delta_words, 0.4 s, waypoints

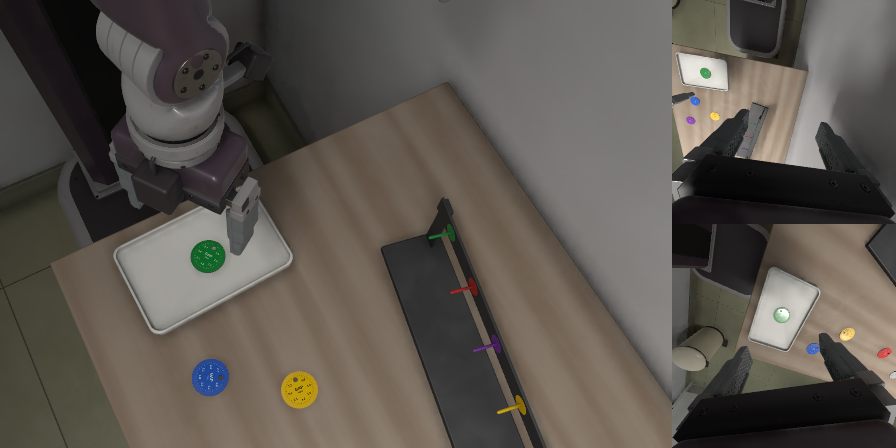R -94 585 242, -4 99 -12, 90 -1 -43, 94. L 153 407 394, 0 100 0, 87 0 49, 94. Camera 720, 6 93 37, 100 -7 0

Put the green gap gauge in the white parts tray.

R left 2 up 1 tipaway 0 L right 0 tipaway 0
